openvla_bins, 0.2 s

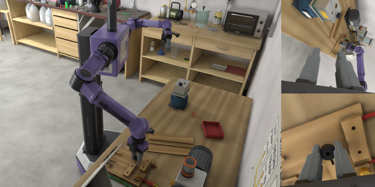R -19 324 1159, -6 85 53, 79 36 -49, 24. L 202 -329 1682, 2 92 -38, 10 -38 -92, 30. Base. Camera 934, 6 -85 -53

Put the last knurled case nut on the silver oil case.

138 106 134 128 119 122 0 128 128 128 128 128 128 82 128 128 128
